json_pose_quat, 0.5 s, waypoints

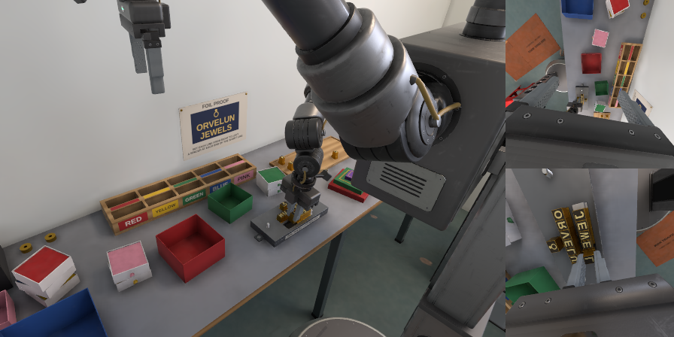R 330 52 64, 10 0 -99, -99 7 -10, 17. L 447 402 526, 0 0 -100, 96 -27 0, 110. Base. Camera -70 665 703, 57 -60 -55, -70 -71 4
{"right": {"position": [0.330, 0.052, 0.064], "rotation": [0.036, -0.681, 0.731, -0.035], "gripper": 0.017}, "left": {"position": [0.447, 0.402, 0.526], "rotation": [0.001, 0.797, 0.604, 0.000], "gripper": 0.110}, "base": [0.000, 0.000, 0.000]}

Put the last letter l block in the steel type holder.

{"right": {"position": [0.329, 0.051, 0.056], "rotation": [0.034, -0.681, 0.730, -0.037], "gripper": 0.000}, "left": {"position": [0.447, 0.402, 0.527]}}
